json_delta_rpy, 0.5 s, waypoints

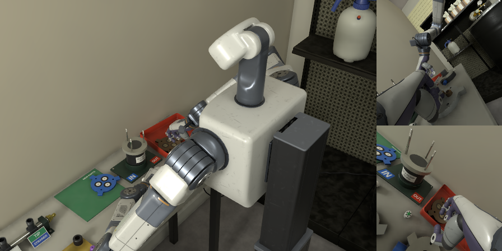R 474 -182 59, 0 0 -100, 100 6 0, 15, tips 17 26 106, 17 68 108, 6 43 74, -10 41 65, -22 39 60. L 379 -25 26, 9 -65 -76, -11 75 -66, 0, tips 21 -44 80, 17 -46 124, 6 -44 74, -10 -40 66, -22 -39 59. Base. Camera -473 859 1227, 52 -60 -61, -76 -65 -1

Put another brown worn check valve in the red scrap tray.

{"right": {"position": {"x": -78.7, "y": 122.9, "z": -9.0}, "rotation": {"roll": 0.0, "pitch": 0.2, "yaw": 8.5}, "grip": 0.16, "index": {"index_x": 0.0, "index_y": -0.1, "index_z": 0.0}, "middle": {"middle_x": 0.0, "middle_y": 0.0, "middle_z": -0.4}, "ring": {"ring_x": 0.0, "ring_y": -0.5, "ring_z": 0.4}, "little": {"little_x": 0.9, "little_y": 0.0, "little_z": -0.1}}, "left": {"position": {"x": -0.3, "y": 0.3, "z": 0.0}, "thumb": {"thumb_x": 0.5, "thumb_y": 0.3, "thumb_z": -0.4}, "index": {"index_x": -0.5, "index_y": -1.3, "index_z": 0.0}, "middle": {"middle_x": 0.0, "middle_y": 0.0, "middle_z": -0.1}, "ring": {"ring_x": -0.1, "ring_y": -0.1, "ring_z": 0.1}, "little": {"little_x": 0.1, "little_y": 0.0, "little_z": -0.1}}}
